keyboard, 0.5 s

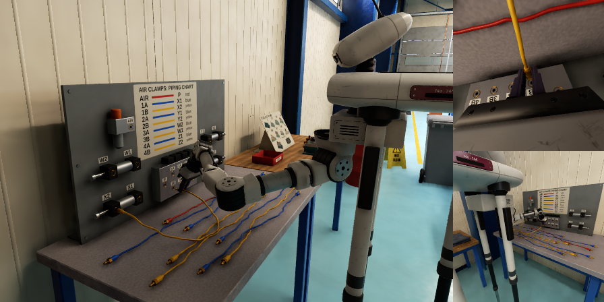R -192 506 1317, -43 87 23, -49 -1 -87, 14. Base. Camera 1443, 0 24 97, 100 -1 0

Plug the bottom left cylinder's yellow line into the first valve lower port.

> a8 r2 w6 i2 j4 x13
